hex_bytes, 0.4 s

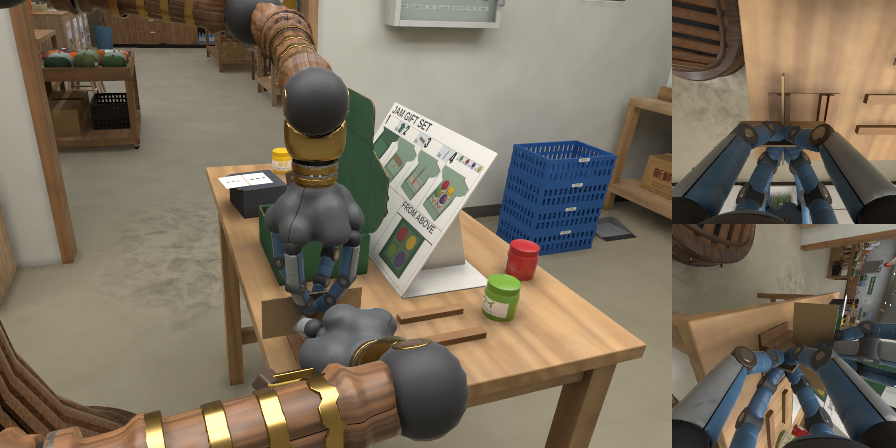R 3 448 564, -28 50 82, 55 -61 57, 5, tips 0 -12 178, 12 0 178, 0 12 178, -12 1 178. L -16 408 624, 1 100 0, 44 -1 90, 4, tips 0 11 179, 11 1 178, -1 -12 179, -12 -1 179. Base. Camera 505, 2 42 91, 100 -4 0

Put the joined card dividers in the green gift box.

800800800800800800FFF8008008008008008008008008008008008007FB800738800800800FFF800800800800800800800800800800800800800800800
